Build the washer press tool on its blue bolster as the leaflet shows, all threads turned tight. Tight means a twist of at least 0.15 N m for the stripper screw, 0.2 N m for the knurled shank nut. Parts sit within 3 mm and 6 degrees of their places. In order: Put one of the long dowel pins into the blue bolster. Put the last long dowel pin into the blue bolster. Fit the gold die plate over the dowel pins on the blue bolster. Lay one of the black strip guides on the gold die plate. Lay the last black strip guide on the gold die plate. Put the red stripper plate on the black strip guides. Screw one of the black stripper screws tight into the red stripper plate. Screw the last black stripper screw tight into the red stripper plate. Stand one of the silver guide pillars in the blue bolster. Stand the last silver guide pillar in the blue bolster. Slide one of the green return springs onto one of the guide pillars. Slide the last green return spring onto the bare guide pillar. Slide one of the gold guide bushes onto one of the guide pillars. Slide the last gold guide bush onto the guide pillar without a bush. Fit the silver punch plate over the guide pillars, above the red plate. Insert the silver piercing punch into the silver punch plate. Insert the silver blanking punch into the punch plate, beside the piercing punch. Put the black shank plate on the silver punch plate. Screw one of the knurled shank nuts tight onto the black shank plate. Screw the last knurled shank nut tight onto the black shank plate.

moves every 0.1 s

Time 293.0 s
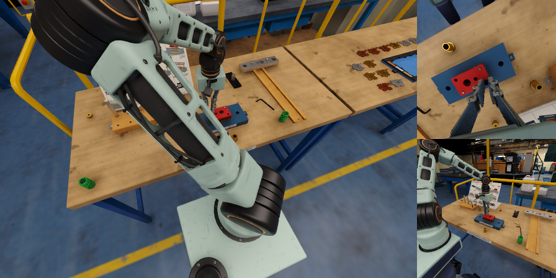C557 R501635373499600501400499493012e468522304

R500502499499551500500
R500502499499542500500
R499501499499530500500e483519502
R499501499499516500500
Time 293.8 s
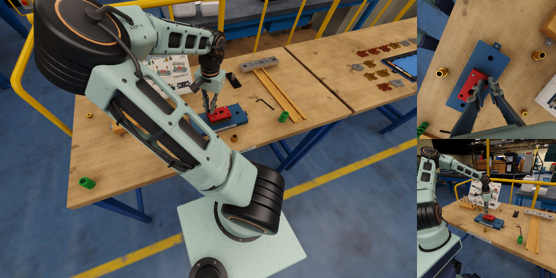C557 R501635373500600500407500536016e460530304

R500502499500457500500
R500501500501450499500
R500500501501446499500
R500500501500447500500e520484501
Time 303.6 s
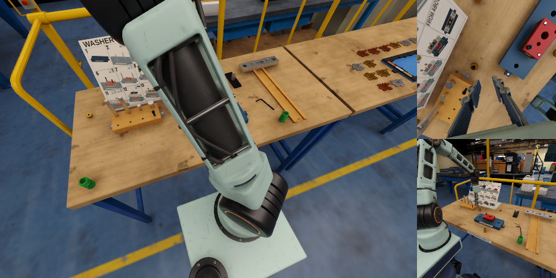C557 R462626375500600499594500466034e482512302

R470500501500469500500
R468500500500469500500
R467501501500470500500
R468503501500474500500e488510506
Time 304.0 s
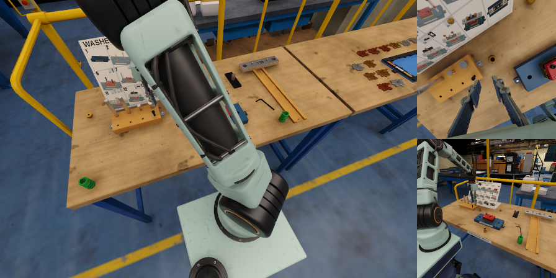C557 R448626375501600499599499512034e479515305

R470506501500479501500e488511505
R479509500500486501500
R490512500500493501500
R497509500500497501500
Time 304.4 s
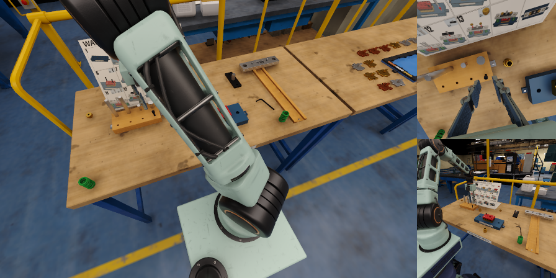C557 R439630375501600499594500534034e475519307

R500505500
hold
hold
hold
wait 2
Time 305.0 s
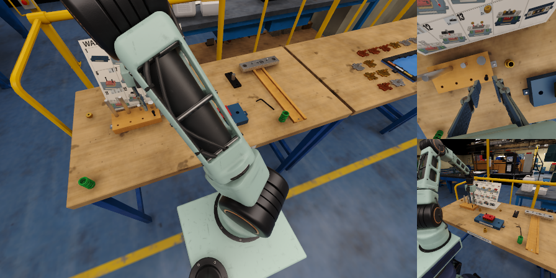C557 R439631375500600499594501535034e475519307

R500504501
R499509501500500499500
R499515501
R499517500
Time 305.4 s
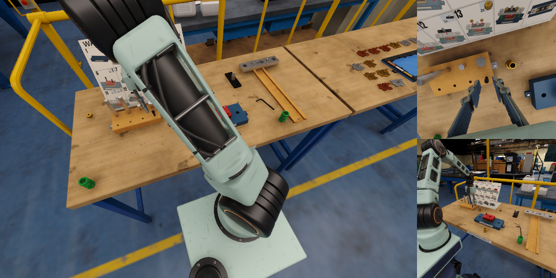C557 R439636376501600499594500535034e473521308

R500512500
R500506500
R500502500
hold
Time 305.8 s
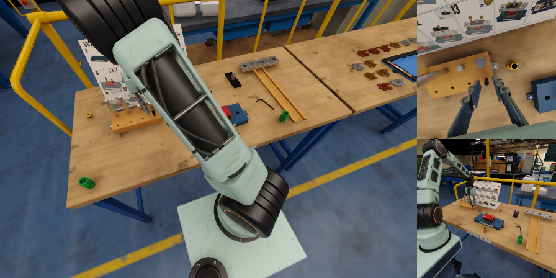C557 R439638375501600499594500535034e472522309

hold
R500500500501500500473
hold
hold
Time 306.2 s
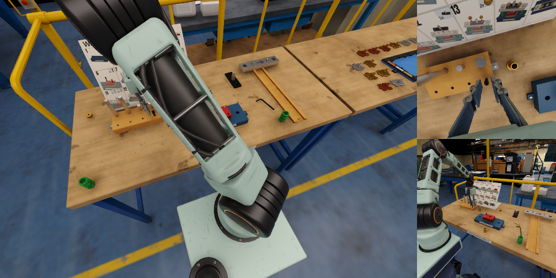C557 R439638375501600500594499535020e472522309

hold
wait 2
R500500500
hold
hold
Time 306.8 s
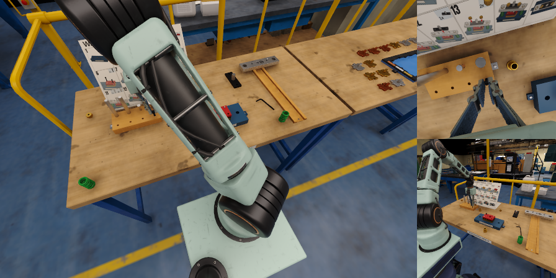C557 R439638375501600500594499535011e472522309

R500494500
R500485500
R501471500500496500500
R504461499500490500500
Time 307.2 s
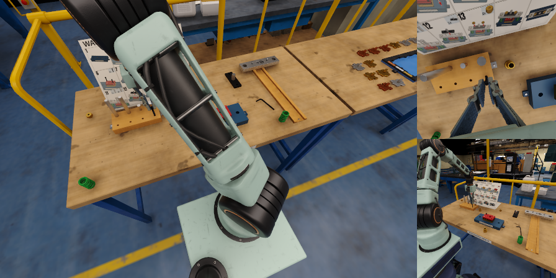C557 R439629375501600500592499539011e474519307

R515458499499480500500
R527463498499472500500
R535474498499469500500
R536483497500468500500
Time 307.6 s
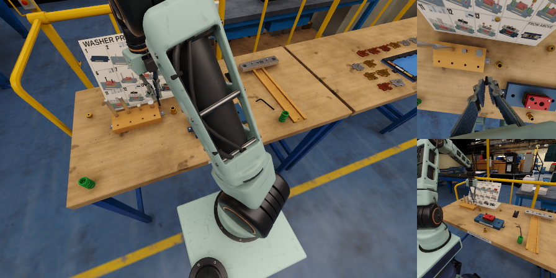C557 R451615375500600499568500573011e486511304

R535490498500467499500
R534494498500467499500
R533497498500468500500
R533498498500467500500
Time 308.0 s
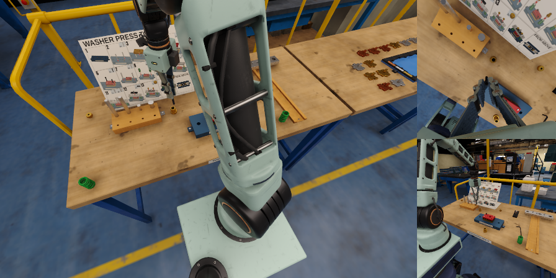C557 R466613374500600500525500597011e497505301

R532499498500467499500
R532500498500467499500
R532500498500467499500
R532500498500467500500
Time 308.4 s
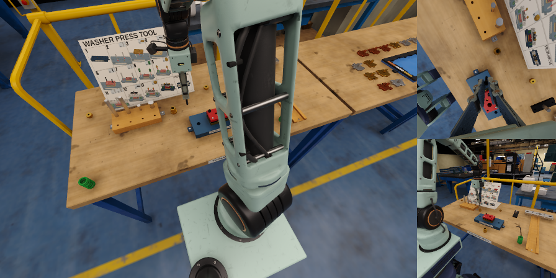C557 R480613373500600500476500597011e505503299

R532500498500467500500
R531500498500468499500
R533500498500467499500
R534500498500466500500
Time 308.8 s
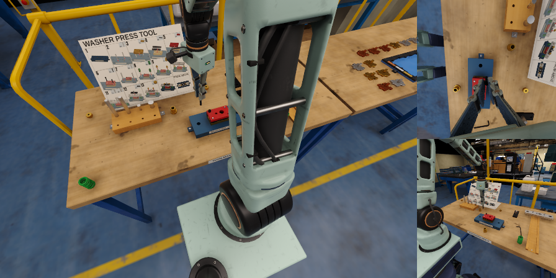C557 R494613372500600500433500574011e511501297

R535501498500467500500
R536502497500468499500
R538504497500468499500
R538505498500470499500
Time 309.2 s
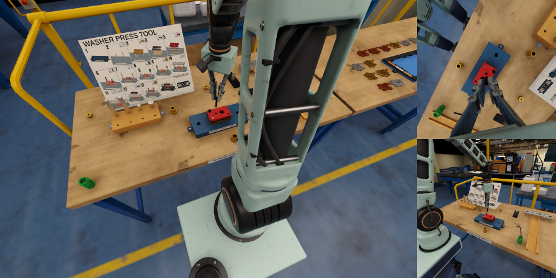C557 R510614371500600500406500534011e516500295

R528505499500479500500
R515505499500488500500
R509505499500493499500
R509504499500494499500
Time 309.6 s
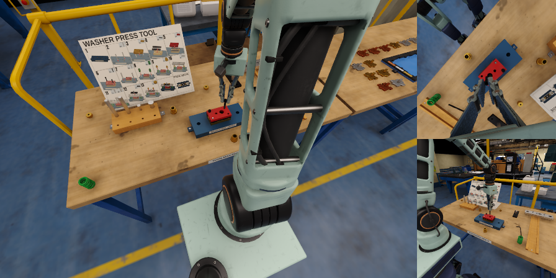C557 R517616370500600500401500517011e519500296

R509505499500494500500e507499502
R509505499500494500500e515500503
R509506500500494500500e519500502
R507509500501495500500e518502504
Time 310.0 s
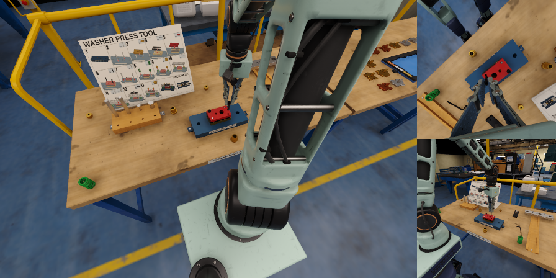C557 R521619370500600500400500507011e524500297

R504512500501496501500e515502506
R502510500500497501500
R500505500
hold
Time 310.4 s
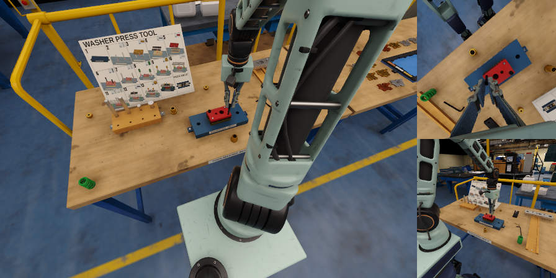C557 R521623370499600500400499504011e528501299

hold
hold
hold
R500500500
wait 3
R500501500499500499500
R500502501
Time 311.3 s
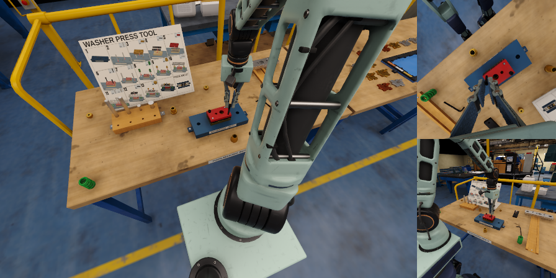C557 R522623370500600500400500504011e528501299

R500503501499500500500
R500503501
R500503501
R500502500
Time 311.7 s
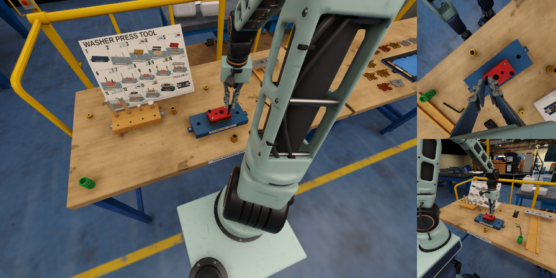C557 R521624370500600499400500504011e528502301

R500503500
R500503500
R500504500
R500504500
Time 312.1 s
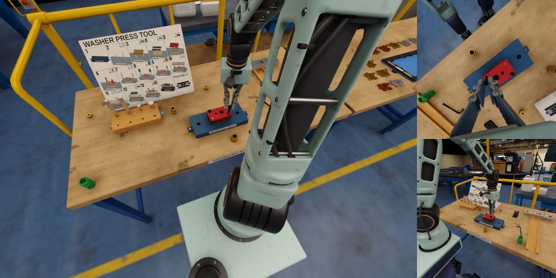C557 R521626370500600499400500504011e528502302

R500505500
R500505500
R500505500
R500505499
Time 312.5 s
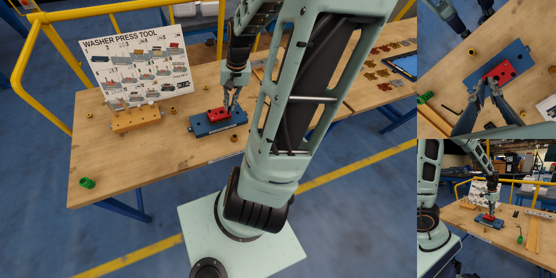C557 R521628370500600499400500504011e529502303

R500506499
R500506500
R500505501
R500505500
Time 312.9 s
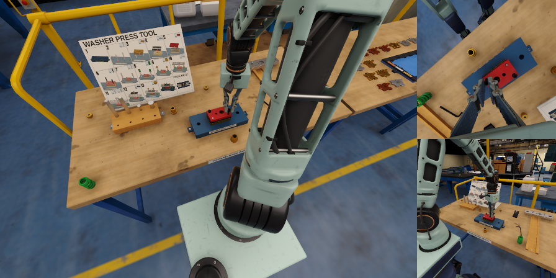C557 R521630370500600499400500504011e529503305

R500505499
R501505500
R501505500
R500505500
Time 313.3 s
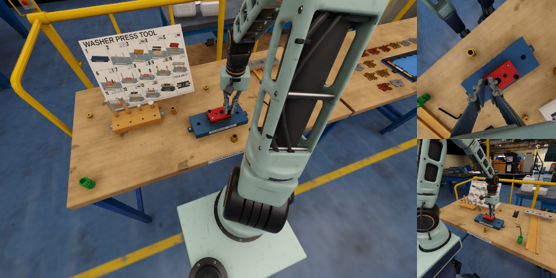C557 R522632370500600499400500504011e529504306

R500505500
R500505500
R500499500
hold
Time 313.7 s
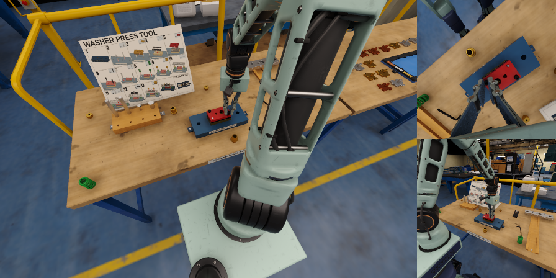C557 R521634370500600499400500504011e529504307

hold
hold
hold
hold
R501499500500515500500
